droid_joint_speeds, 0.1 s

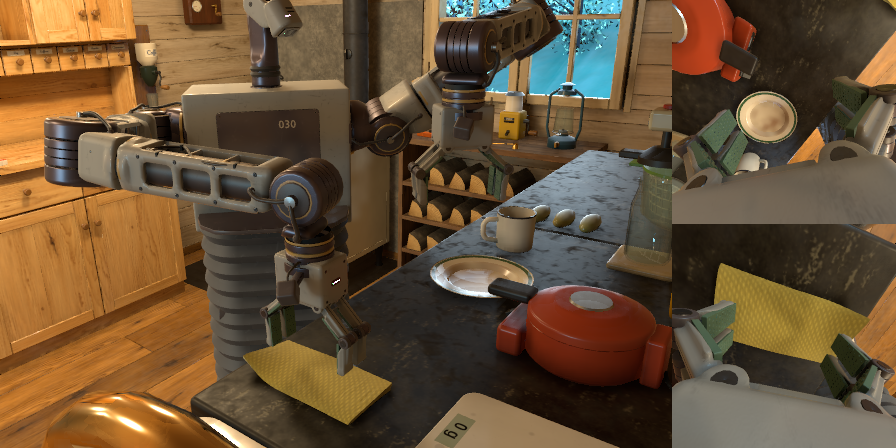R joints 99 10 -98 71 100 -86 105, 617 48 949, 0 1 -100, -70 -72 0, 112. L joints -16 126 33 116 126 -85 40, 458 295 1106, 0 0 -100, 0 -100 0, 112. Torso joints 277. Camera 1309 7 1383, -94 10 -34, 12 99 -3

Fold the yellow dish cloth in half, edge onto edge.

[-0.04, -0.04, -0.02, -0.05, -0.02, 0.03, 0.03, 0.13, 0.00, 0.00, 0.00, 0.00, 0.00, 0.00, 0.00, 0.00, 0.000]
